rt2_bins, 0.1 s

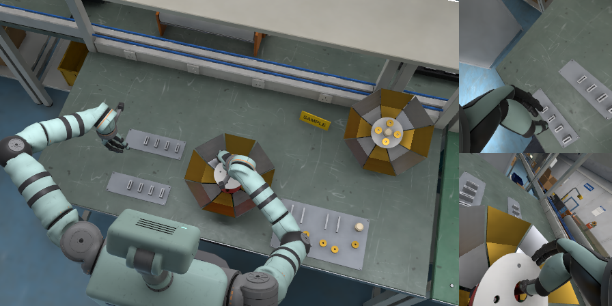R 492 -18 122, 3 1 -100, 70 71 3, 38, tips 13 14 105, 18 64 105, 4 65 105. L 429 321 217, -1 -60 -80, 15 -80 59, 16, tips 13 -25 105, 20 -54 105, 6 -54 106. Base. Camera -142 -235 1718, 39 12 -91, 27 -96 -1

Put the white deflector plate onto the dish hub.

0 128 128 126 128 128 128 182 128 128 128 128 128 128 128 128 128 128 128 128 128 128 128 202 128 128 128 128 128 128 128 128 128 128 128 128
